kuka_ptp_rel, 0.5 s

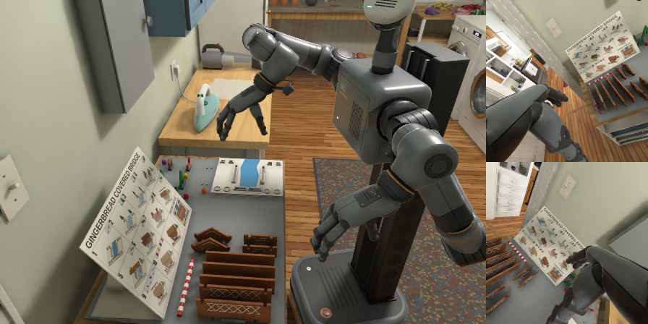R joints 102 41 -64 100 -108 95 -101, 492 77 1141, 1 0 -100, 100 0 1, 96, tips 17 -13 122, 29 106 123, 6 107 125, -18 107 121. L joints -13 52 59 135 77 -108 9, 357 486 1118, 1 0 -100, -100 0 -1, 96, tips 17 13 122, 29 -106 123, 6 -107 125, -18 -107 121. Torso joints 641. Base. Camera 632 939 1638, -13 -82 -56, -99 16 -1

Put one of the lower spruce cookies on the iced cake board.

R: PTP_REL {A1 0.25, A2 -0.06, A3 0.13, A4 0.21, A5 0.12, A6 0.29, A7 0.26}
L: PTP_REL {A1 -0.03, A2 -0.24, A3 0.62, A4 0.13, A5 0.32, A6 -0.31, A7 -0.19}
SET_base({forward 23.1, left -2.5, turn_left -12.70})
